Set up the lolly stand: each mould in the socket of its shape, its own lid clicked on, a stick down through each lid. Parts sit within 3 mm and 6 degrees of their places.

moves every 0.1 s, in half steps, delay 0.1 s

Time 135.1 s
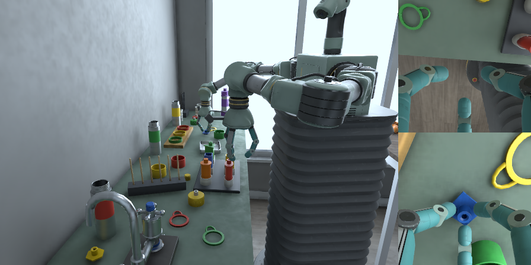C518 R507631662500600500600500496026t500480647i518510647m481511646e570541652 L528586453500600500455500589046t500531646i527484646m473484646e565533394

Rt500505500i496497500m504497500
Rt500505500i496497500m505497500
Rt500505500i495498500m504497500
R501496498t500501500i499500500m501499500
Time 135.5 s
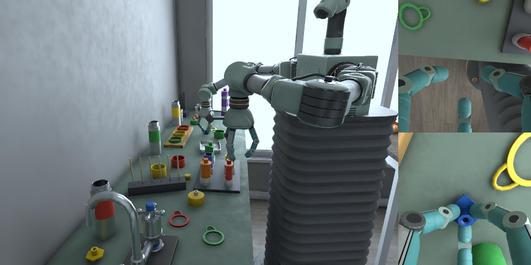C518 R507632662500600500600500496016t500485647i514508647m485509647e570541652 L528586453500600500455500589046t500531646i527484646m473484646e565533394

Rt500503498i495497497m505497497
R501484498500498500500t500506496i491494494m509495494
R501462498500494500500t500508496i490494494m510494494
R503430497500484500500m509495495
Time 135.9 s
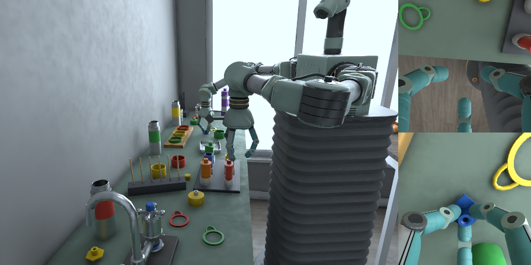C518 R507632662500600500600500496013t500486646i513507646m487508646e570541652 L528586453500600500455500589046t500531646i527484646m473484646e565533394

R505400496500476500500t500507497
R504380486500468500500
R502372470500464500500
R503382445500462500500
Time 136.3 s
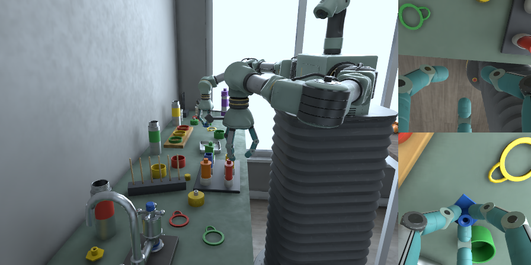C518 R507618661500600500600500508012t500487646i513507646m487507646e574534654 L528586453500600500455500589046t500531646i527484646m473484646e565533394

R502400416500460500500e506448498
R503428393500460500500e494460493
R503454377500460500500
R503474368500462500500
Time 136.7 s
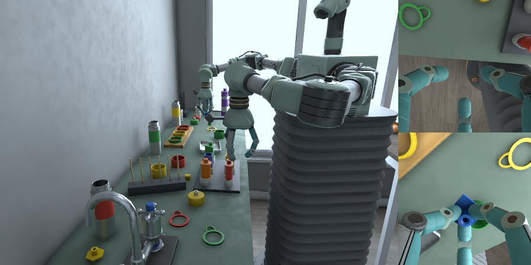C518 R507600649500600500595500531012t500487646i513507646m487507646e577526655 L528586453500600500455500589046t500531646i527484646m473484646e565533394

R503486364500462500500
R503492362500462500500
R503496362499462498500
R503496362499462498500
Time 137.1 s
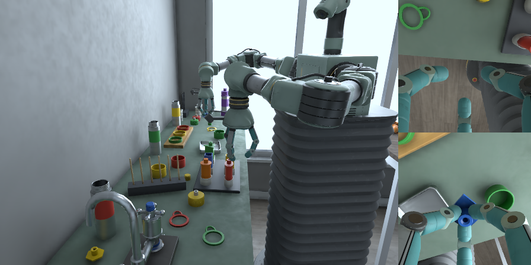C518 R507597627499600501586500551012t500487646i513507646m487507646e572523652 L528586453500600500455500589046t500531646i527484646m473484646e565533394

R503496362500460500500
R503494362498460501500e433484446
R503496364498462501500
R503494364498462501500
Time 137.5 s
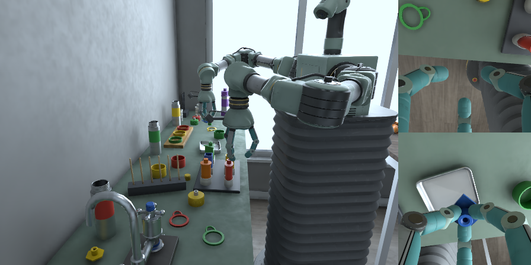C518 R507597604500600501572500570012t500487646i513507646m487507646e562521645 L528586453500600500455500589046t500531646i527484646m473484646e565533394

R503496364500462500500m508496497
R503496364500460500500
R503496364500460500500
R503496364498462501500
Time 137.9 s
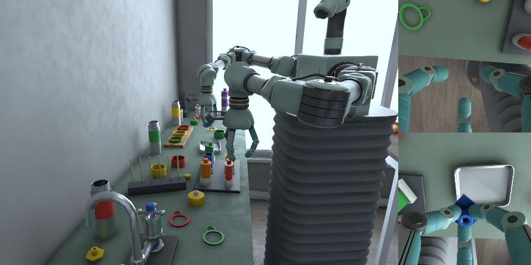C518 R507597581500600501554500584013t500487646i513507646m487507646e550519633 L528586453500600500455500589046t500531646i527484646m473484646e565533394

R503494364498462501500
R502494365498462501500
R503496364500460500500
R502496366500462500500
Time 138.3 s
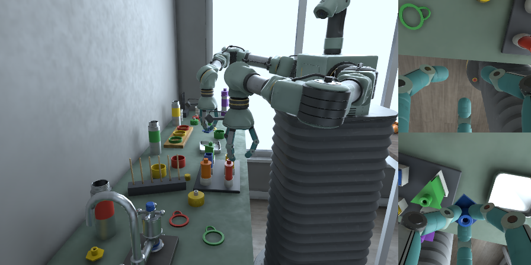C518 R507596557500600500533500594013t500487646i513507646m487507647e539518617 L528586453500600500455500589046t500531646i527484646m473484646e565533394

R504500366500462500500
R503508370498462501500m509496495
R503524377498462501500
R503536399498466501500
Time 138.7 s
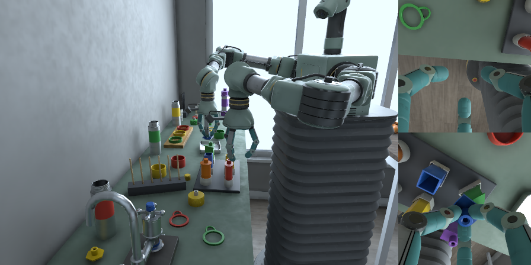C518 R507597534500600501511499599013t500487646i513507646m487507647e531518598 L528586453500600500455500589046t500531646i527484646m473484646e565533394

R502544433498474501500
R503538466499482502500
R503524489
hold
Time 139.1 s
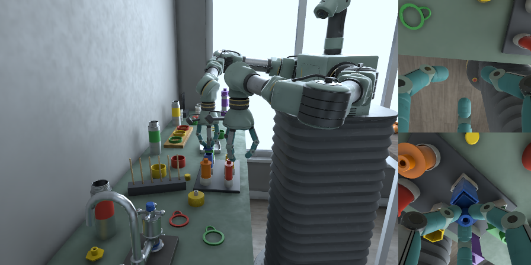C518 R507604520500600500494500600012t500487646i513507646m487508646e527523585 L528586453500600500455500589046t500531646i527484646m473484646e565533394

R502500501500500500500
hold
hold
R499498504497508488500
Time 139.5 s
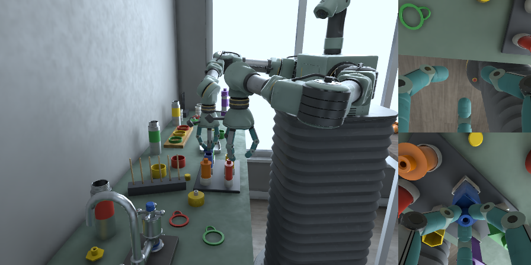C518 R507605520499600500493500600012t500487646i513507646m487508646e527524584 L528586453500600500455500589046t500531646i527484646m473484646e565533394

R498500507492514479500
R496504507493514481500
R499510504
R501514502499504496500
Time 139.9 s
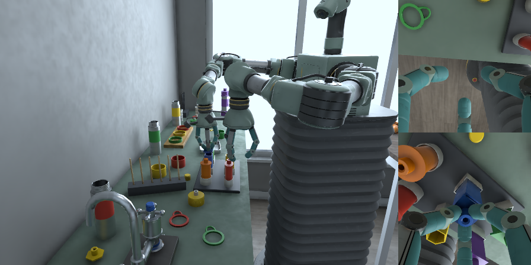C518 R507606520508600497499503600012t500487646i513507646m487508646e527526585 L528586453500600500455500589046t500531646i527484646m473484646e565533394

R504518501
R504520501
R502522501
R501522502
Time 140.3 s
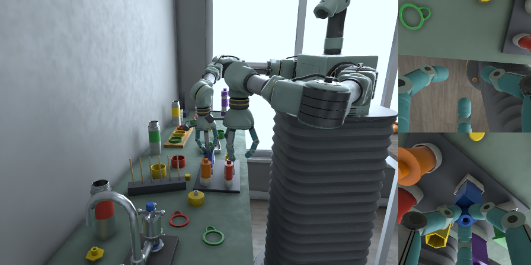C518 R507609520510599497500503600012t500487646i513507646m487508646e527529584 L528586453500600500455500589046t500531646i527484646m473484646e565533394

R501522504
R503522503
hold
hold
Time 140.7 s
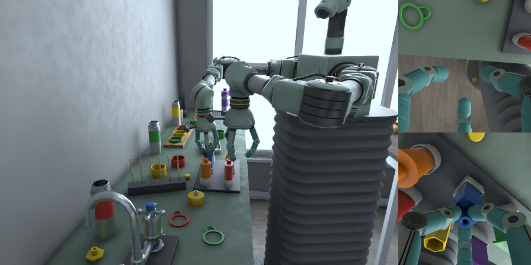C518 R506610520509600496500504600012t500487646i512507645m486508646e527530584 L528586453499600500455500589046t500531646i527484646m473484646e565533394

R503510503 L505498482500494500500t500496500i497502500m503502500
R503502503t500504498i494496498m507495497 L512498461500490500500t500495500i496502500m504502500
R503500503t500501499i498499499m503498499 L522498431500482500500m504502500
R503498503t500499500i501500500m500501500 L531496410500476500500i497502499m503502499
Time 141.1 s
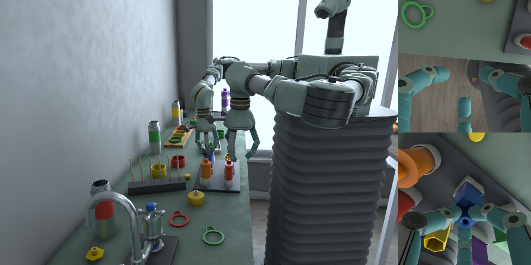C518 R506610520509600496500504600012t500487646i512507645m486508646e527530584 L529586450500600500452500588041t500528646i525486646m475485646e567533392

Rt500498500i502501500m498502500 L537496394500470500500t500495499i493504498m507504498
R503494503t500497500i503502500m497502500 L539496387500470500500t500499500i499501500m501501500
R503476503t500496500i504502500m496502500 L540496385500468500500t500496499i496503499m505503499
R505452511500502500500t500492500i507504501m495503500 L540496385500468500500t500502500i503499501m497499501
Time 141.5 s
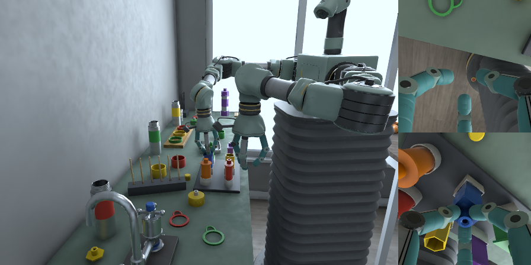C518 R506610520509600497500503600017t500485646i513508645m484509646e527529584 L534586433500600500439500580031t500524646i520488645m480488645e582533383

R514436542501508502500i505503501m497502500 L539496385500468500500
R526436580503514503500i503502501 L539498387499470498500
R533444611504518505500i501501501 L538498392498470499500t500501501i501499501
R537452627504520505500t500499501i501501501 L536498399498472499500
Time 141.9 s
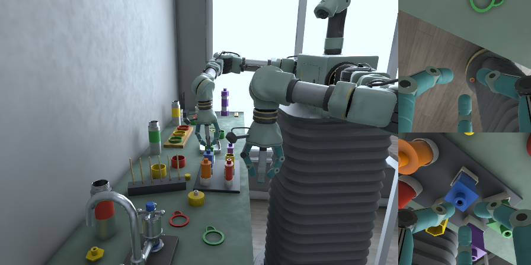C518 R508601525508600497504503600029t500477646i519511645m480512646e528523591 L540586413500600501426499567035t500526646i522488646m478488646e600533376

R539460630504522505500 L531496417498476501500
R541462632503522503500 L522496436498482501500
R541464632503522503500 L513498463
R541464632503522503500 L506498484
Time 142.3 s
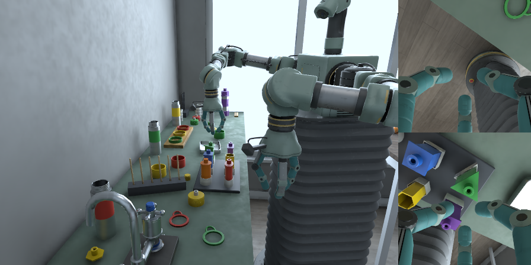C518 R514594547505600498516501599031t500476647i520512646m480512646e536517612 L545586398500600500417500555036t500526647i523487647m478487646e611533374

R540466628504522505500e577474603
R538466622504520505500 L502496501500500500500
R532472601503516503500
R524478578502512501500
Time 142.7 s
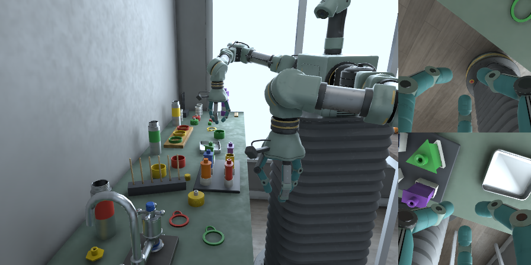C518 R521588568501600499529501596031t500476647i520512646m480512646e550513631 L546586396500600500416500554036t500526647i522487647m478487646e612533374

R515488546
hold
hold
hold
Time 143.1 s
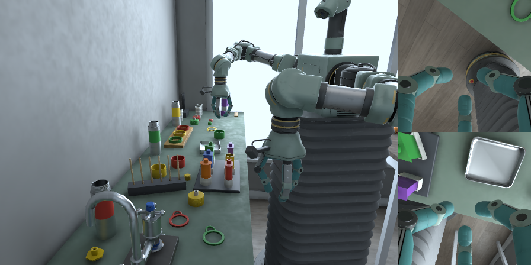C518 R524586578501600500534500594031t500476647i520512646m480512646e557512639 L546586396500600500416500554036t500526647i522487647m478487646e612533374

hold
hold
hold
hold
R502498506 L502496506
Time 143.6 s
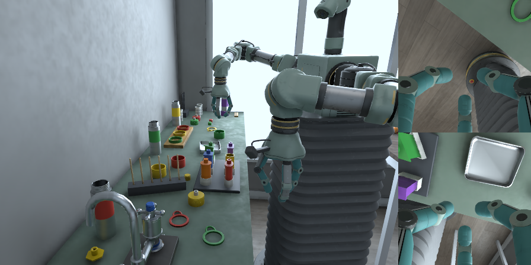C518 R524586578501600500534500594031t500476647i520512646m480512646e557512639 L546586396500600500416500554036t500526647i522487647m478487646e612533374

hold
hold
hold
hold
hold
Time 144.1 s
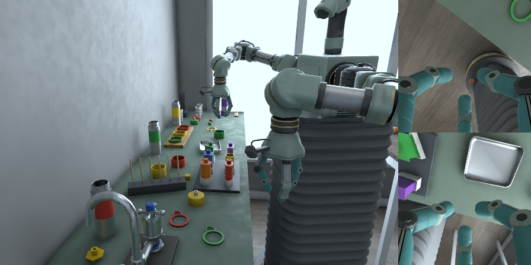C518 R524586579501600500534500594031t500476647i520512646m480512646e557512639 L546586396500600500416500554036t500526647i522487647m478487646e612533374

B499503496
B498507488
B496513478
B494518469
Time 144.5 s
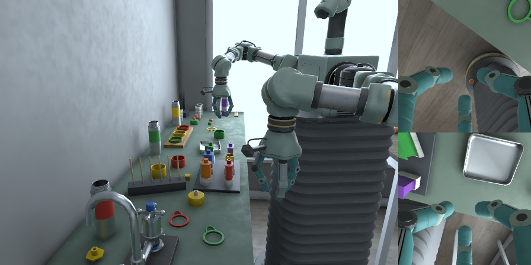C518 R525586580501600500536500593031t500476647i520512646m480512646e560512639 L543586397500600500417500556036t500526647i522487647m478487646e611533373

B493524460
B492529452
B490533444
B489537437
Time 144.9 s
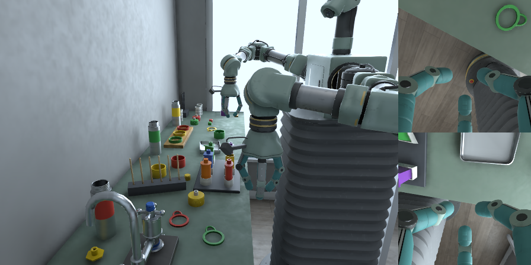C518 R537586582501600500547500588031t500476647i520512646m480512646e577512636 L532585398500600500425500566036t500526647i522487647m478487646e597533367

B489541431
B489544427
B488546423
B488548420
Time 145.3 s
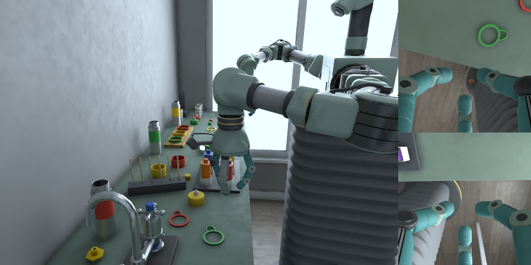C518 R557586582501600500565500576031t500476647i520512646m480512646e606512628 L514586403500600500440500580036t500526647i522487647m478487646e572533359

B488549417
B487549417
B487549418
B488548419
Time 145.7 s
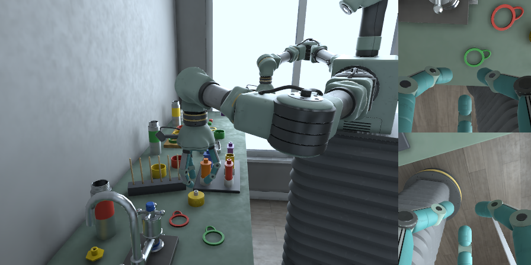C518 R579586577501600500581500558031t500476647i520512646m480512646e637512610 L494586414500600500461500592036t500526647i522487647m478487646e540533358

B488546422
B488544426
R502500501 B489541431
B490538436
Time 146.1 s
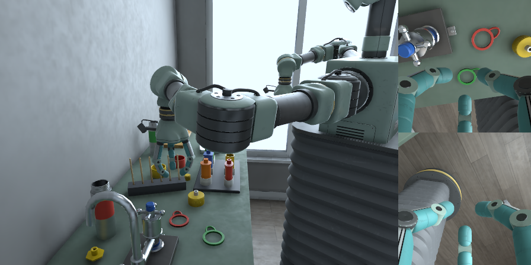C518 R598586567501600499592500539031t500476647i520512646m480512646e663512586 L478586428500600500483500599036t500526647i522487647m478487646e510533363

B491534443
B491529451
B493524459
B494519467
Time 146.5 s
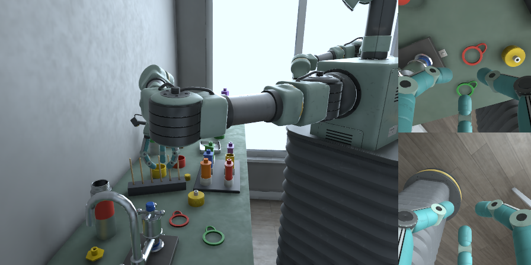C518 R610586558501600499597500523031t500476647i520512646m480512646e678512564 L469586440500600500499500600036t500526647i522487647m478487646e489533371

B496514476
B497508486
hold
hold
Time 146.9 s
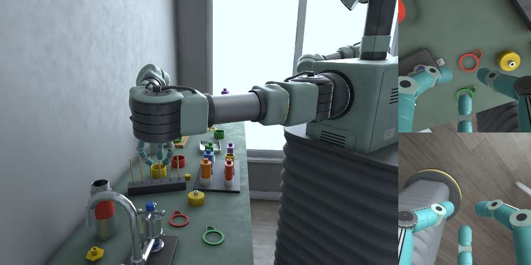C518 R615586554501600499599500517031t500476647i520512646m480512646e684512554 L466586445500600500505500600036t500526647i522487647m478487646e480533376

L489494482500496500500 B500500500
L471492462500492500500
L444490435500486500500
L429490416500482500500
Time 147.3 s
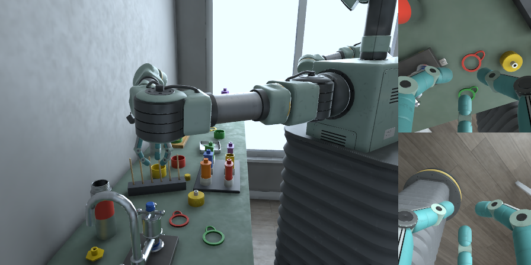C518 R615586554500600499599500517031t500476647i520512646m480512646e684512554 L464585442500600500503500600036t500526647i522487647m477487646e481533374

L417488405500478500500
L414486400501476502500
L414484400501476502500
L414488400499476502500
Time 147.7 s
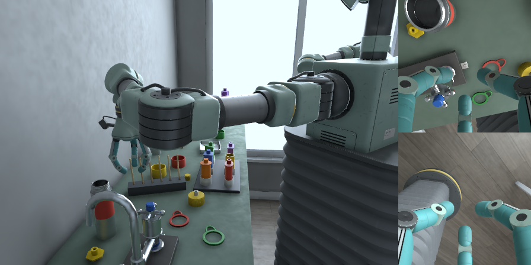C518 R615586554500600499599500517031t500476647i520512646m480512646e684512554 L449584426500600500490500599036t500526647i522487647m477487646e485533367

L416500399498476501500
L417518403498476501500
L426548415501478502500
L441578429501478502500
